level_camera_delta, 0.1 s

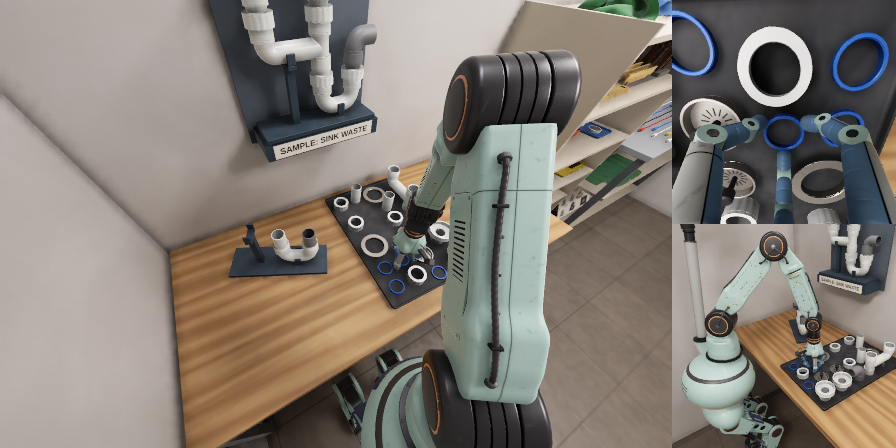R 225 690 413, 0 100 -1, -99 0 11, 45, tips 0 -30 147, 26 15 146, -27 16 146. Base. Camera 708, 0 77 63, 100 0 0

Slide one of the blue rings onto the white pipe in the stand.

R500500499499500500485t500504499i496497499m504498499 B500500500
